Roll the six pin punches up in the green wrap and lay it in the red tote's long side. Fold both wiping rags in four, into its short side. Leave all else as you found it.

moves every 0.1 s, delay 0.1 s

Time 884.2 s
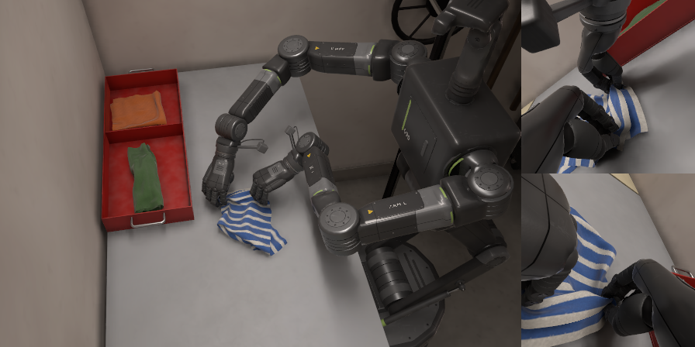C552 R473806465497600494465493407008t513540622i521560625m503565626r487565622l471564610e528741550 L500802466478597492592523533000t516461625i521447626m504447626r487453622l473452609e546747401

R503498502t503476503i499517501m501508500r501508499l501508499
R503500502501500499500t502482501i499506500l500506499
R503501502501500499500t501488500i500499500m500501500r500502500
R503501502
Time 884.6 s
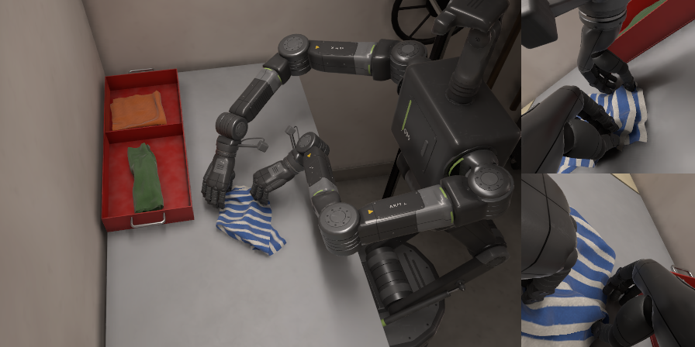C552 R473805466498600495465495407041t516517624i521575625m504573625r488572621l472574609e528741550 L500802466478597492591524533000t516461625i521447626m504447626r487453622l473452609e546747401

R503501503501500500500i500499500
R503501503t500511499i500496499m500497499r500495500l500495500
R503501503t501525496i500490498m500494498
R503500502501500500500t502538490i500484496m500491498
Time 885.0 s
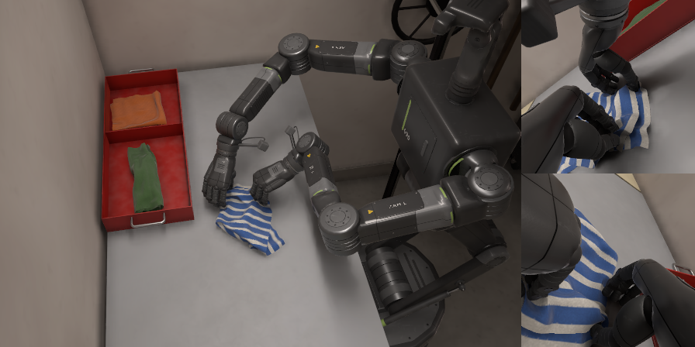C552 R474805467498600496465496407030t516524623i521569625m504570624r488569621l472571609e528740551 L500802466478597492591524533000t516461625i521447626m504447626r487453622l473452609e546747401

R502500501t503533489i500485496m500491498r500498500
R502498500t501514496i500492498r500496500l500496500
Rt500498502i500497500m500496500r500494500l500494500
Rt499493504i500498501m500498501r500494500l500493500
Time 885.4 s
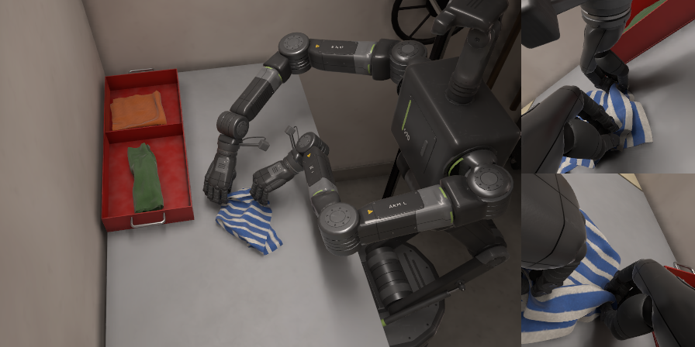C552 R474806468498600497465496406000t517547618i521561623m504562623r488565621l472566609e528740552 L500802466478597492591524533000t516461625i521447626m504447626r487453622l473452609e546747401

R501499500t499491504i500500501m500499501r500495500
Rt499492504r500496500l500496500
Rt499494503m500499501r500496500
Rt499495502i500501501l500498500
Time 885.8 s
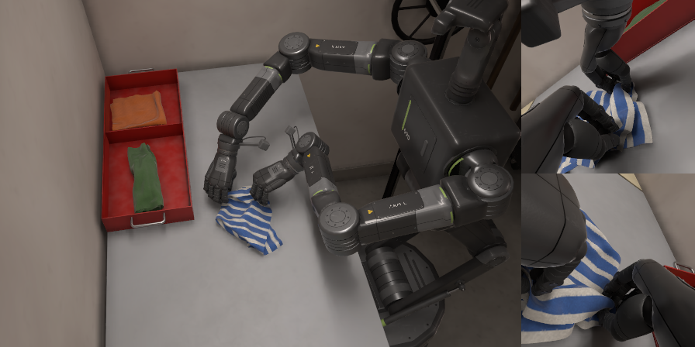C552 R474806468498600497465496406008t516538623i521561624m504561624r488559621l472561609e528740552 L500802466478597492591524533000t516461625i521447626m504447626r487453622l473452609e546747401

Rl501498500
Rr500498500
Rm500499500l500498500
R501494500
R501489500t500497501
R500485500499500500500e499493502
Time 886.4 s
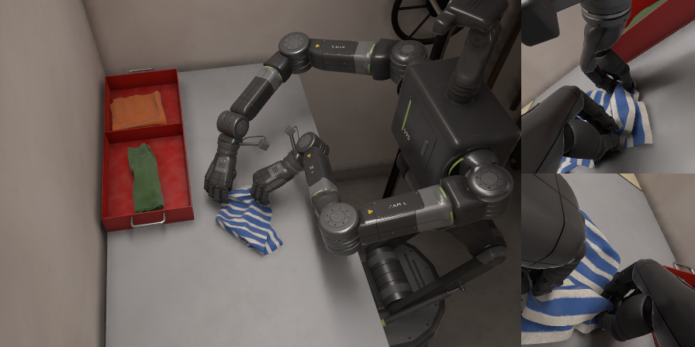C552 R474804468498600497465496406011t515535624i521561625m504560625r488556621l472558609e528739552 L500802466478597492591524533000t516461625i521447626m504447626r487453622l473452609e546747401

R499485502e500492504
R497484507498498501500t500497500i500502500m500504500r500508500l500508500e501494506
R495482512498496501500t500491500i500508500m500510500r500509500l500511500
R492481519497493501500t500489500i500511500m500512500r500513500l500515500
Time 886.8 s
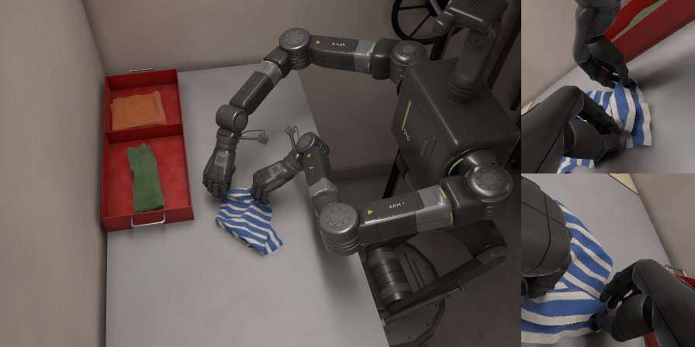C552 R473799470498600495467494406015t515532624i521562625m504561625r488559621l472562609e529737555 L500802466478597492592524533000t516461625i521447626m504447626r487453622l473452609e546747401

R490482524497491500500r500511500l500511500
R489482526497490500500i500504500
R490483524498491501500
R494489516499494501500
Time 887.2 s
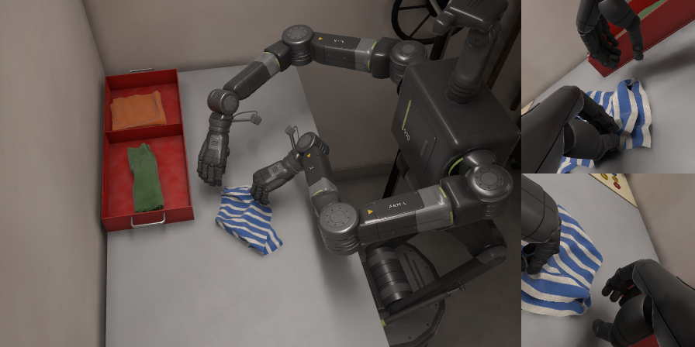C552 R469792480498600490478490403035t515522624i521572625m504572625r488572621l472575609e531737558 L500802466478597492592524533000t516461625i521447626m504447626r487453622l473452609e546747401

hold
R501498499
hold
hold
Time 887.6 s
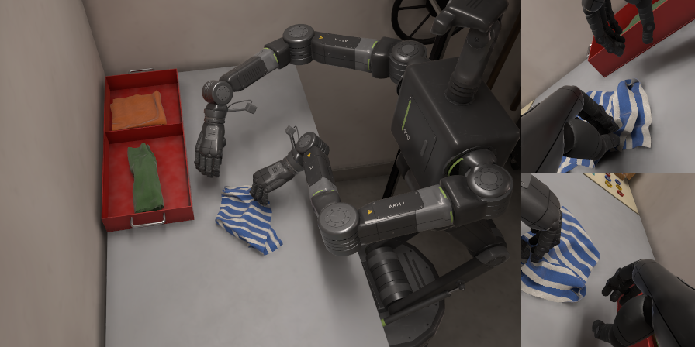C552 R468790483498599490482490402035t515522624i521572625m504572625r488572621l472575609e531737558 L500802466478597492591524533000t516461625i521447626m504447626r487453622l473452609e546747401

R500496498 L497498502501496498500e501507506
R500492497 L493497504503492495500e503513512
R499489496 L491497504504489493500e502511516
R499489497 L490497503504489493500
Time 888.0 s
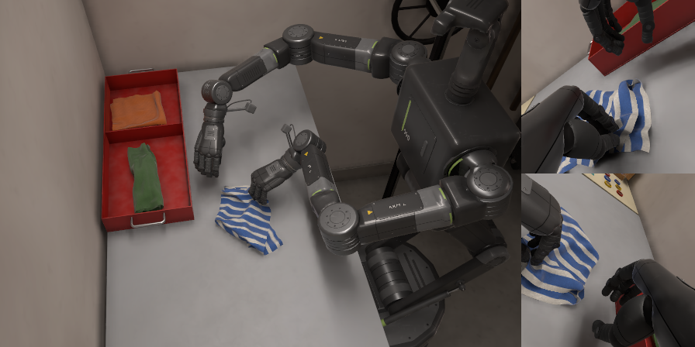C552 R467788482498599490482490402035t515522624i521572625m504572625r488572621l472575609e530736558 L498801467483598493590518540000t515461625i521447626m504447626r487453622l473452609e547750404

R500491497 L490500503503490494500
R500491497 L490502503503491495500
R500492497 L491505502503491496500
R500493497 L493505501503492496500e499497512
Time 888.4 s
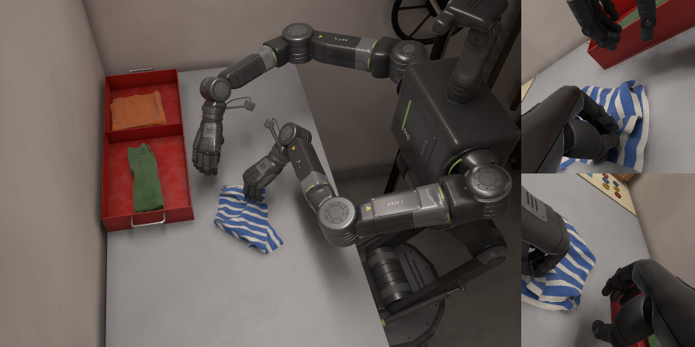C552 R467785481498599490482490402035t515522624i521572625m504572625r488572621l472575609e530735557 L494802469493600495585509553000t515461625i522447626m504447626r487453622l473452609e547751411

L496503500
hold
hold
hold
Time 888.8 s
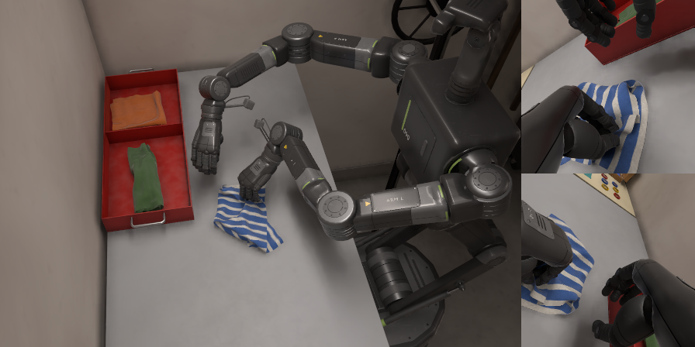C552 R466784480498599490482490402035t515522624i521572625m504572625r488572621l472575609e530735557 L492804469496600497582505557000t515461625i522447626m504447626r487453622l473452609e547750412

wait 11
L502499500t505459477i497523489m501512494r500499500l499498500
L503499501t503477489i499509495m500502497r499492500l499493501
L504499502t500504498i499491499m500488499r499481501l498480501
L504499502t499517499i499483500m500486499r500480500l500477500
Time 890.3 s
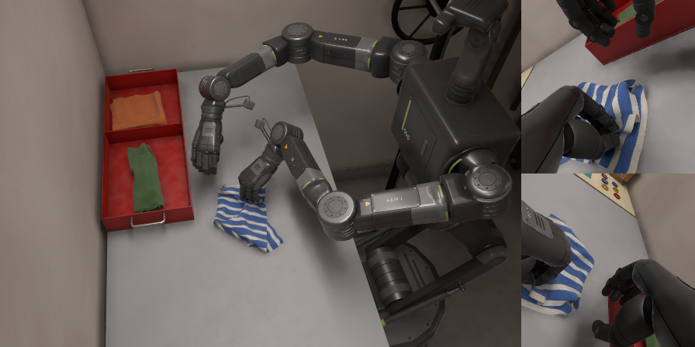C552 R466784480498599490482490402035t515522624i521572625m504572625r488573621l472575609e530735557 L493804470496600497582505557000t515460624i522445626m504444625r487445622l471444610e547750413

L504499501t500522500i499481499m500484499l501484499
L504499501t500517501i500487500m500489500r501491499l501492499
L504499501501499499500t500506500r500495499l501496499
L504499501i500499500m500498501
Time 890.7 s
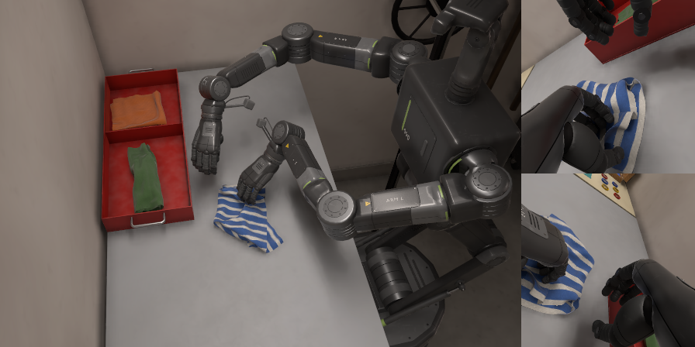C552 R466784481498599490482490402035t515522624i521572625m504572625r488573621l472575609e530735557 L494804471496600497582505558037t515479624i521427625m504428625r487429622l472427609e547751413

L503499501r500498500
L503498501i500501500
L504498501
L504499501
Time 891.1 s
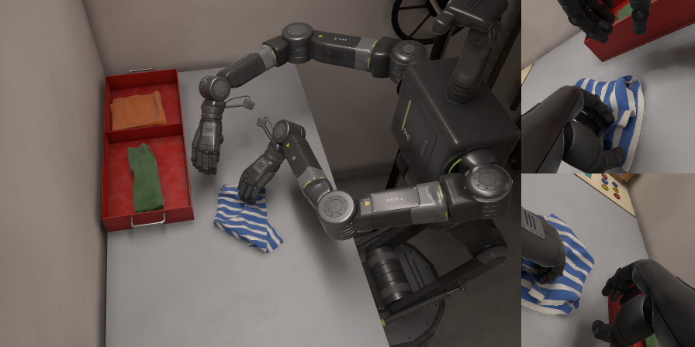C552 R466784481498599490482490402035t515522624i521572625m504572625r488573621l472575609e530735557 L495804471497600498581504558037t515479624i521428625m504427625r487427622l473425609e547751413

L504499501
L503499501
hold
hold
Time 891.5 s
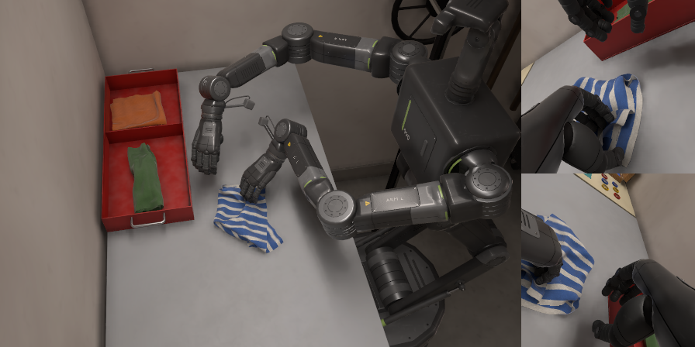C552 R466784481498599490482490402035t515522624i521572625m504572625r488573621l472575609e530735557 L496804472497600498581504558036t515479624i521428625m504427625r487427622l473425609e547751414

hold
L501501499
L502503499
L502505499
L501504500
hold
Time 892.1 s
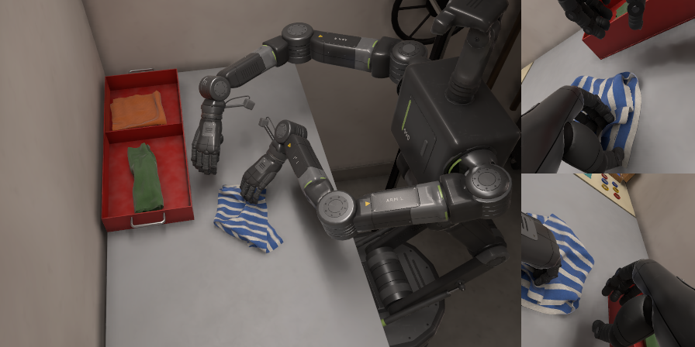C552 R466784480498599490482490402035t515522624i521572625m504572625r488572621l472575609e530735557 L496805472497600498581504558037t515479624i521428625m504427625r487427622l473425609e547752414

L501501499
Lt501499501
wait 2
R501498499 L500502498t501495500i500504500m500505500r500505500l500506500
Lt501494500
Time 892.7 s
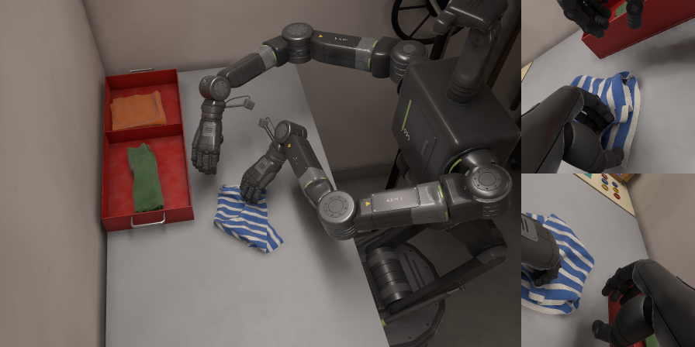C552 R466784481498599490482490402035t515522624i521572625m504572625r488572621l472575609e530735557 L496805472497600498581504558036t514479625i521428625m504427625r487427622l473425609e547752414

L499502497i500504500m500505500r500505500l500506500
R501499499 L499502497499500501500t501494500i500505500m500505500r500506500l500505500
L498502497t500494500m500505500r500505500l500505500
L499502497t500494500i500505500m500506500r500506500l500504500
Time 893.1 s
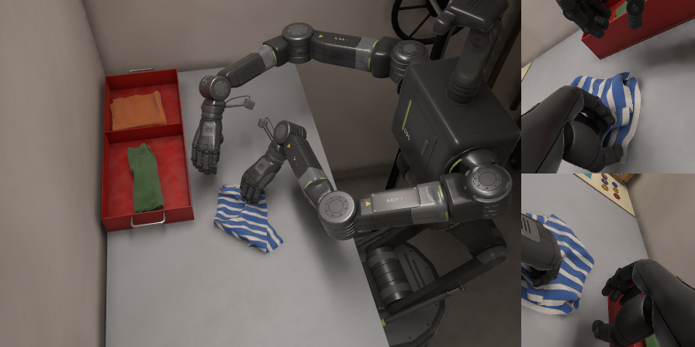C552 R466784480498599490482490402035t515522624i521572625m504572625r488573621l472575609e530735557 L495805472496600498581504558025t515474625i521434625m504434626r487434622l472433609e547752414

L499502497499500501500t500494500i500505500m500506500r500506500l500504500
L499502496499500502500t501493500i500505500m500506500r500506500l500504500
L498502496t501493500i500505500m500506500r500506500l500504500
L498502496499500501500t501493499i500505500m500506499r500506500l500504500
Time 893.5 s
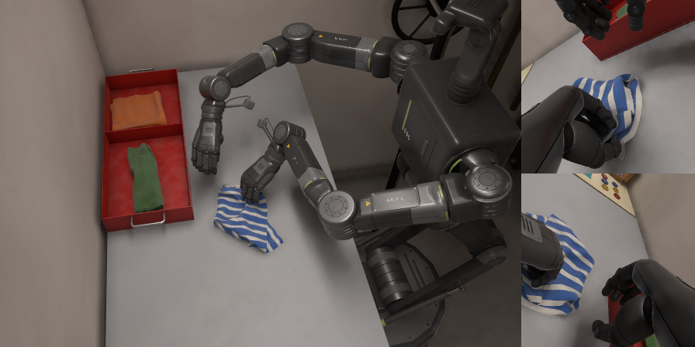C552 R467784480498599490482490402035t515522624i521572625m504572625r488572621l472575609e530735557 L495805471495600497581506558012t514468625i521440625m504441626r487442622l472438609e547752413

L499502497499500501500t500493499i500505500m500506499r500506500l500504500
L499502497t500494500i500505500m500506500r500506500l500504500
L499501497499500501500i500506500r500506500l500504500
L499501497499500501500t501498500i500506500m500505500r500505500l500504500
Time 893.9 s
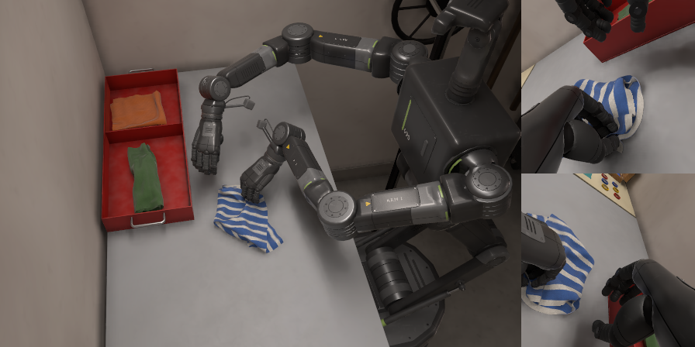C552 R466784480498599490482490402035t515522624i521572625m504572625r488573621l472575609e530735557 L494805470494600496581507558001t514462625i521445626m504447626r487449622l472443609e547752413

Lt501499499i500507499m500506499l500504500
Lt501488497i500506498m500504498l500506500
Lt503471489i499514494m501507496
Lt506457479i498520490m501511493
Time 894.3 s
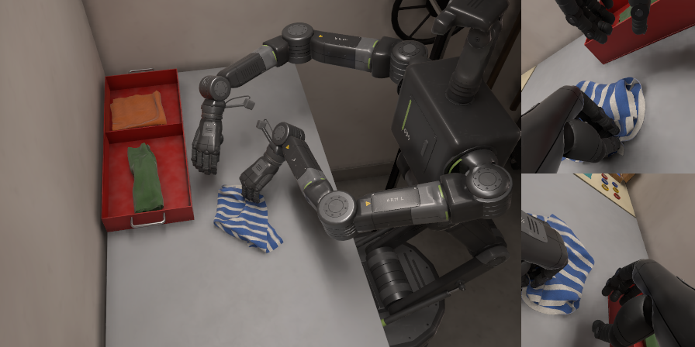C552 R466784480498599490482490402035t515522624i521572625m504572625r488573621l472575609e530735557 L493805470494600496581508558000t514464626i521449626m504449626r487453622l472449609e547751413

Lt506455474i497524488m501514492
Lt506455474
hold
hold
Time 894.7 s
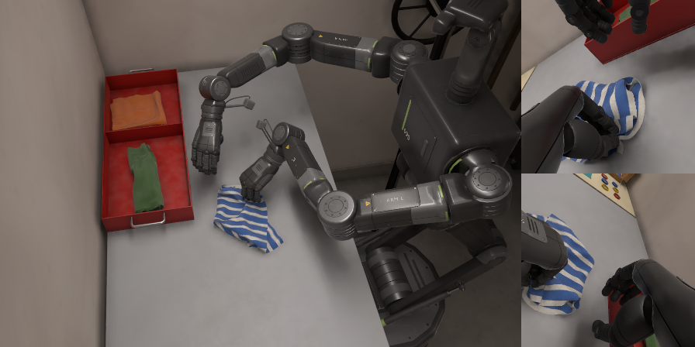C552 R466784480498599490482490402035t515522624i521572625m504572625r488572621l472575609e530735557 L493805470493600496581508558000t515461625i521447626m506448626r487453622l472451609e547751413

Li498525487
L502500499500501500500
L502497499499502501500
L503494499499502502500
L504492500499502502500
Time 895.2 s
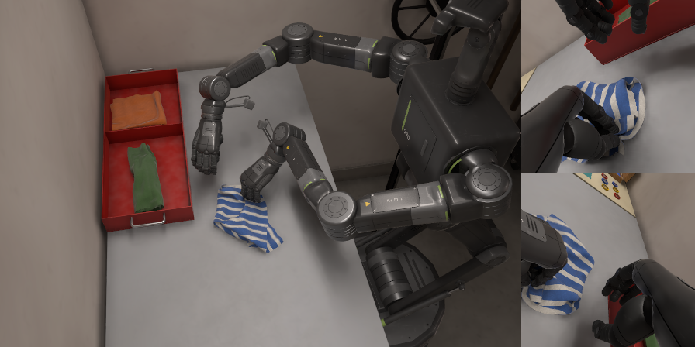C552 R466784480498599490482490402035t515522624i521572625m504572625r488572621l472575609e530735557 L493805470492600495582509556000t515461625i521447626m506448627r487453622l472451609e547751413

L504491500499502502500
L504491500499503502500
L503493500e498494498
L502496499499501501500
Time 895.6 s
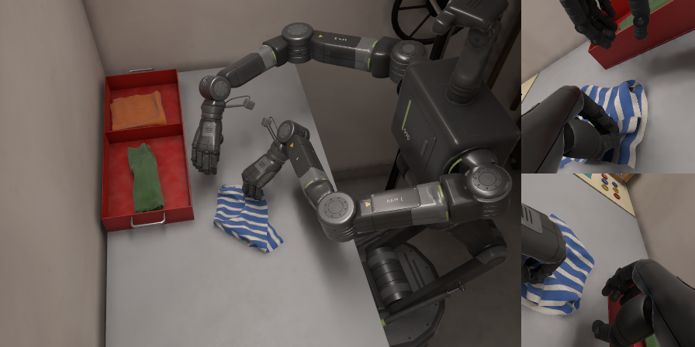C552 R466784480498599490482490402035t515522624i521572625m504572625r488573621l472575609e530735557 L494802470490599494584512553000t515461625i521447626m506448627r487453622l472451609e547750411

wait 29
L501498500
hold
L501497500
L501494502501500499500
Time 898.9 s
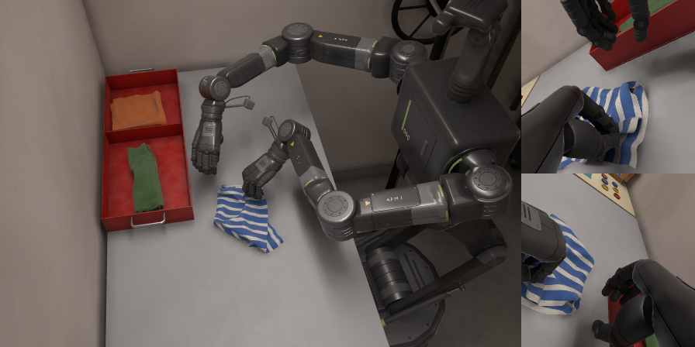C552 R466784480498599490482490402035t515522624i521572625m504572625r488573621l472575609e530735557 L494801470489599493584513553000t515461625i521447626m506448627r487453622l472451609e546749412

L501492505501499499500
L500491506501499499500
L498495505501499499500
L496500501
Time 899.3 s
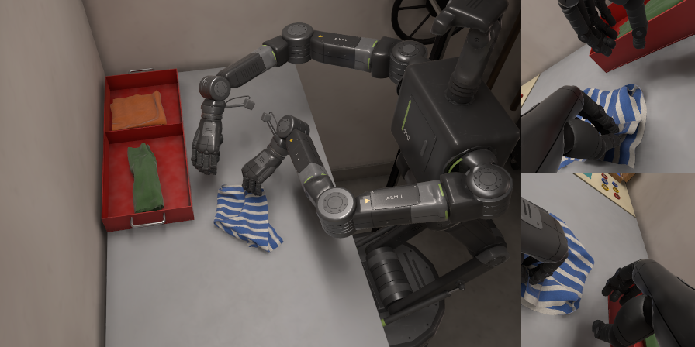C552 R466784480498599490482490402035t515522624i521572625m504572625r488573621l472575609e530735557 L494799472491599494583511554000t515461625i521447626m506448627r487453622l472451609e546748414

L495506498
L495508497
L494508498501500499500
L495506498
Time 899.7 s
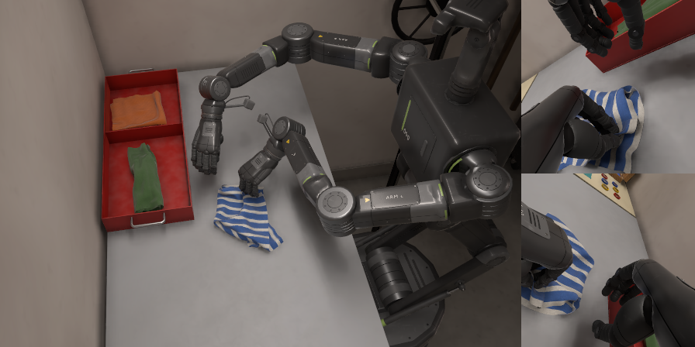C552 R466784480498599490482490402035t515522624i521572625m504572625r488573621l472575609e530735557 L491802472492600495583509554000t515461625i521447626m506448627r487453622l472451609e546749415

L495505497
L496504497
L496504496501500499500
L496503496
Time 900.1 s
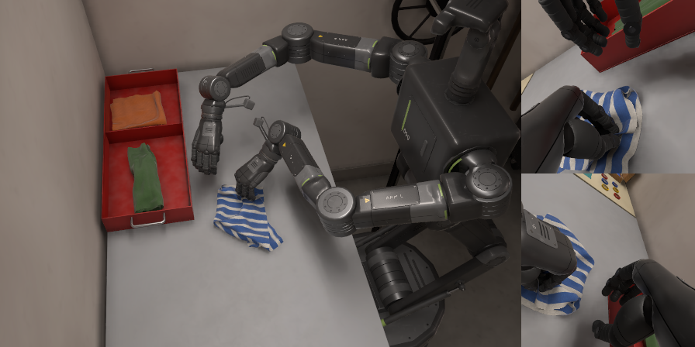C552 R466784480498599490482490402035t515522624i521572625m504572625r488573621l472575609e530735557 L489804471493600496583508554000t515461625i521447626m506448627r487453622l472451609e547750415

L497502496
hold
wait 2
L502499499500501500500t506459477i498523489m499513493r500499500l500499501
L503499500500502499500t503477489i499507496m499501497r500492500l499491502
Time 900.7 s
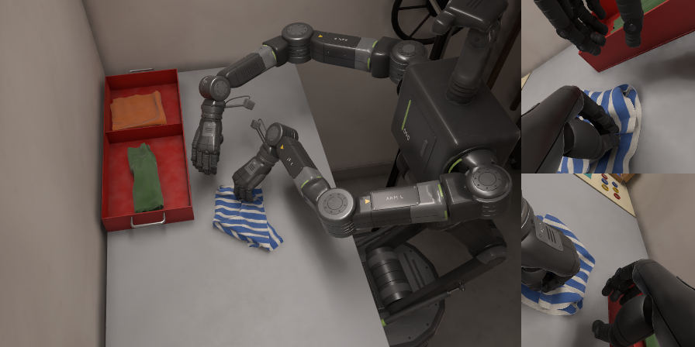C552 R466784480498599490482490402035t515522624i521572625m504572625r488573621l472575609e530735557 L488805470494600496584507554000t515461625i521447626m506448627r487453622l472451609e547750414

L503498500500503499500t501506498i500487500m498488499r499480502l499479501
L503498500501503500500t500521500i500478500m499475501r499475500l500477500
L504498499501503500500t500525500i500478499m499479499r501481499l501485499
L504499500501503500500t499518501i500486499m500487499r501490498l501492499
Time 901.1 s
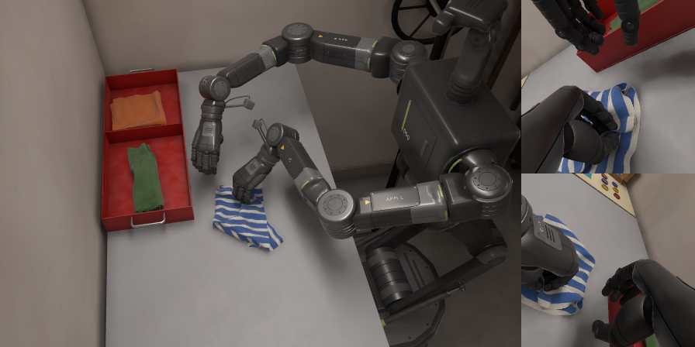C552 R466784480498599490482490402035t515522624i521572625m504572625r488572621l472575609e530735557 L489805471494600497586506551024t515471624i521432626m504431627r486432623l471430610e547750412

L504498500500503499500t500506500i500496500m500498499r501495499l501494499
L504498500500503499500
L504498500500503500500t500499500i500501500m500501500
L503498500501503500500
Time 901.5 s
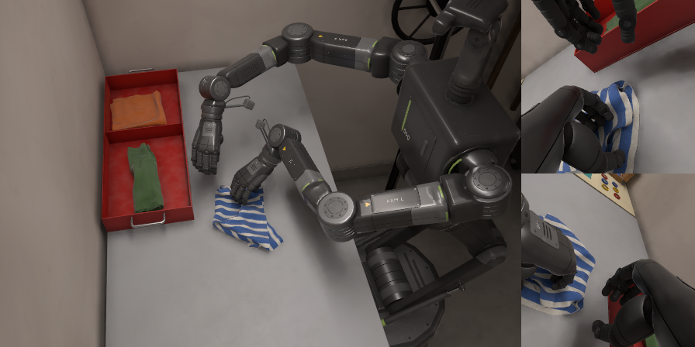C552 R466784480498599490482490402035t515522624i521572625m504572625r488573621l472575609e530735557 L490805471495600497588505547043t515482625i521424626m504425626r488424621l472423609e547750411

L503498500500503500500
L504498499500503499500
L504498500500503499500
L503498500501503500500
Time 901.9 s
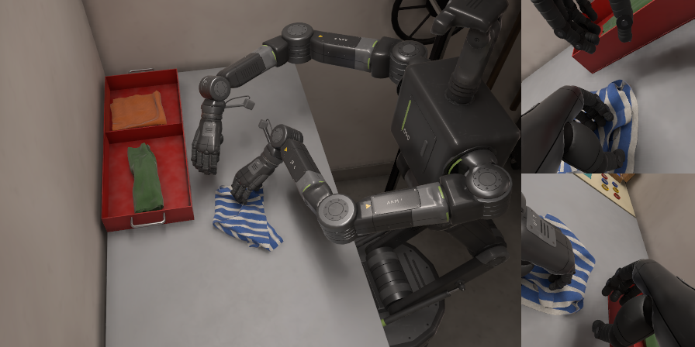C552 R466784480498599490482490402035t515522624i521572625m504572625r488573621l472575609e530735557 L491804471496600498590505544042t515482624i521425625m504425625r488424621l472422609e547750409

L503498500501503500500
L504499500500503500500e499496497
L504499500500503499500
L503498500500503499500
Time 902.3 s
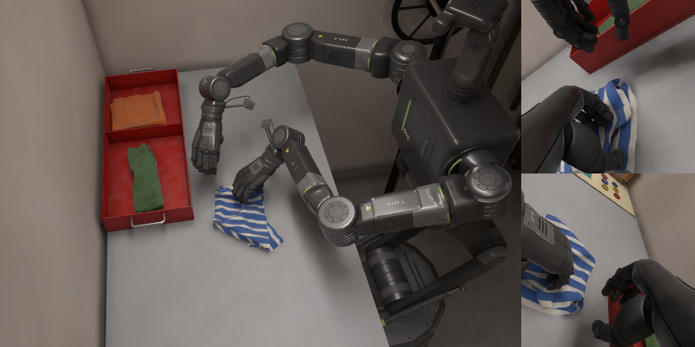C552 R466784480498599490482490402035t515522624i521572625m504572625r488573621l472575609e530735557 L492804471496600498592504540042t515482624i521425625m504425625r488424621l472422609e546749408

hold
L502498499
L502499499
hold
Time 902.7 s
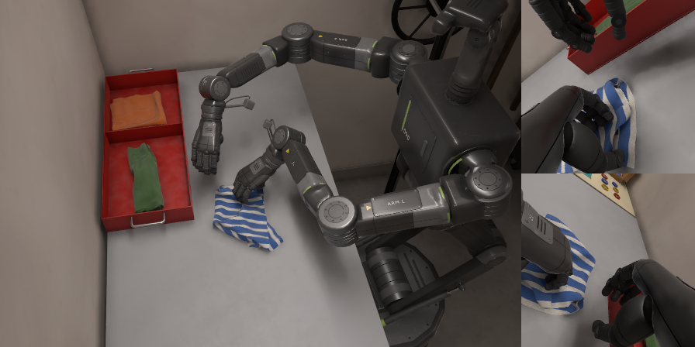C552 R466784480498599490482490402035t515522624i521572625m504572625r488572621l472575609e530735557 L493804471497600498592503538042t515482624i521425625m504425625r488424621l472422609e546749407

hold
L501501500500500501500
L501502500500500502500
L502504500
L502503499499500502500
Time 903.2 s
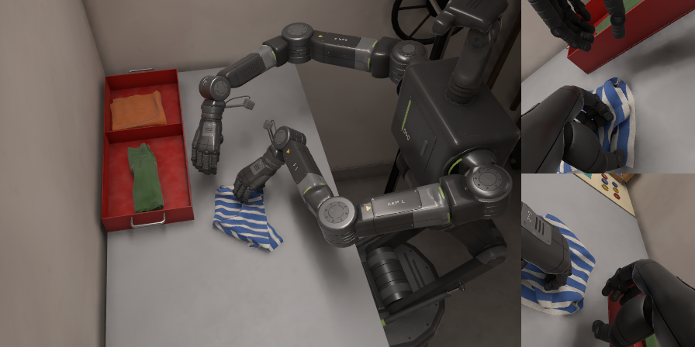C552 R466784480498599490482490402035t515522624i521572625m504572625r488573621l472575609e530735557 L493805472495600498592505538042t515482624i521425625m504425625r488424621l472422609e547750408

L501502499
hold
hold
hold
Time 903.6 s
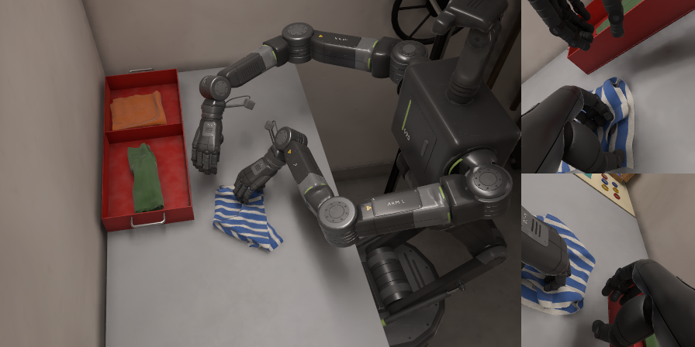C552 R466784480498599490482490402035t515522624i521572625m504572625r488573621l472575609e530735557 L493805472494600498592506538042t515482624i521425625m504425625r488424621l472422609e547750408

L500501498t500495500i500505500m500505500r500505500l500505500
hold
L499501497500500501500m500505500l500505500
L498501497t501496500i500505500m500505500r500504500l500505500
L498501497t501496500m500505500r500504500l500505500
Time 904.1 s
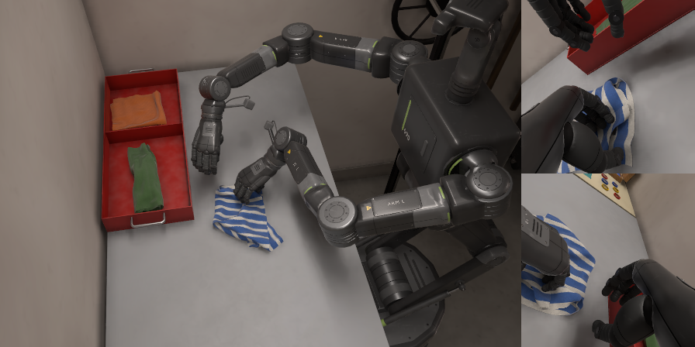C552 R466784480498599490482490402035t515522624i521572625m504572625r488573621l472575609e530735557 L492805471494600498592506538033t514478624i521430625m504430625r488429621l472427609e547750408

L498502497499500501500t501496500i500505500m500505500r500504500l500505500
Lt501495500i500505500m500505500r500504500l500505500
L498502498i500505500m500505500r500504500l500505500
L498502497t501495500i500505500m500505500r500504500l500505500
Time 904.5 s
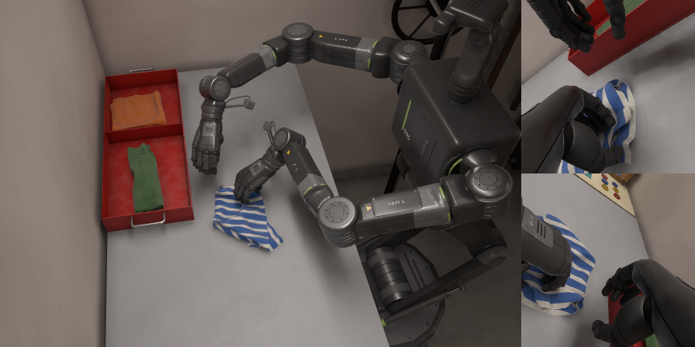C552 R467784480498599490482490402035t515522624i521572625m504572625r488573621l472575609e530735557 L491805471494600498592507538024t514475624i521436625m504436625r488434621l472434609e547750408

L498502497t501495500i500505500m500505500r500504500l500505500
L498502497t501494500i500505500m500505500r500504500l500505500
L498502497499500502500t500494500i500505500m500505500r500504500l500505500
L498502497t500494500i500506500m500505500r500504500l500505500
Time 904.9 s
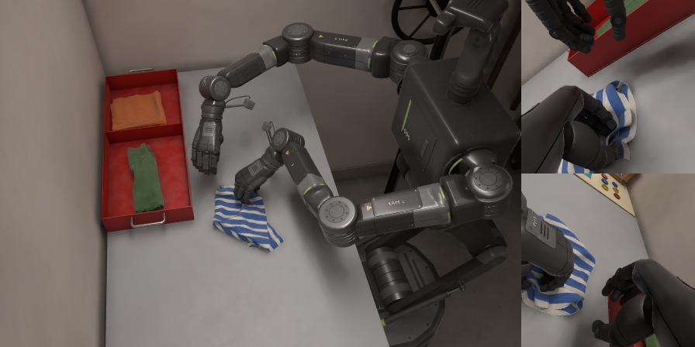C552 R466784480498599490482490402035t515522624i521572625m504572625r488573621l472575609e530735557 L490805471494600497592507538014t515471625i521441626m504442625r488439621l472440609e547750408

L499502497t500494500i500506500m500505500r500504500l500505500
L498502496t501494500i500506500m500505500r500505500l501505500
Lt501494500i500506499m500506500r500505500l501505500
L499502497t501493499i500507498m500506499r500505500l500505500
